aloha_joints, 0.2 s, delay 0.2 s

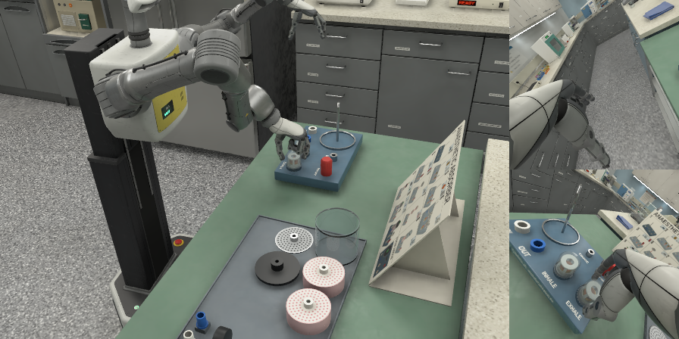R joints 114 38 -127 132 34 -54 132, 529 -3 83, 0 1 -100, 98 22 0, 34, tips 13 16 134, 20 84 136, 7 49 68, -12 47 60. L joints -5 79 37 132 72 -100 50, 443 540 275, -1 -1 -100, -93 -36 1, 104, tips 9 10 133, 25 -112 135, 7 -113 135, -11 -113 131. Torso joints 703. Base. Camera 888 -1303 954, -29 77 -56, 95 31 -7
[-0.087, 1.378, 0.644, 2.306, 1.254, -1.737, 0.874, 1.00, 0.009, 0.010, 0.133, 0.025, -0.112, 0.135, 0.007, -0.113, 0.135, -0.011, -0.113, 0.131, 1.993, 0.659, -2.219, 2.309, 0.595, -0.937, 2.298, 0.33, 0.013, 0.016, 0.134, 0.020, 0.084, 0.136, 0.007, 0.049, 0.068, -0.012, 0.047, 0.060, 0.703, 0.000, 0.000, 0.000]

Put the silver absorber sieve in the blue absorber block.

[-0.087, 1.378, 0.644, 2.306, 1.253, -1.737, 0.874, 1.00, 0.009, 0.010, 0.133, 0.025, -0.112, 0.135, 0.007, -0.113, 0.135, -0.011, -0.113, 0.131, 1.997, 0.654, -2.222, 2.307, 0.611, -0.941, 2.296, 0.32, 0.013, 0.016, 0.134, 0.017, 0.084, 0.136, 0.007, 0.046, 0.079, -0.011, 0.045, 0.069, 0.704, 0.000, 0.000, 0.000]
